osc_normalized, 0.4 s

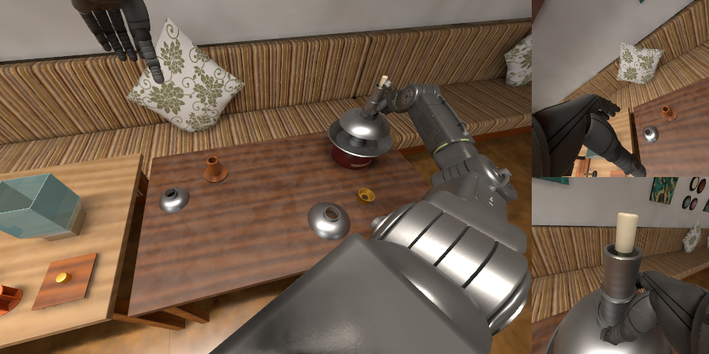R 435 -752 233, 53 18 -83, 33 -94 1, 55, tips 13 4 105, 20 71 105, 5 72 105, -9 36 47, -18 35 43. L 470 -92 544, 0 0 -100, -100 0 0, 81, tips 13 10 103, 18 -89 104, 3 -90 105, -11 -90 102, -24 -88 86. Camera 115 -48 668, 52 -37 -77, -58 -81 0

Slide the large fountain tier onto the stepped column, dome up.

[0.003, 0.000, -0.136, 0.000, 0.000, 0.000, 0.01, 0.000, 0.000, 0.000, 0.000, 0.000, 0.000, 0.000, 0.000, 0.000, 0.000, 0.000, 0.000, 0.000, 0.000, 0.000, 0.000, 0.000, 0.000, 0.000, 0.000, 0.000, -1.00, 0.000, 0.000, 0.000, 0.000, 0.000, 0.000, 0.000, 0.000, 0.000, 0.000, 0.000, 0.000, 0.000, 0.000, 0.000]
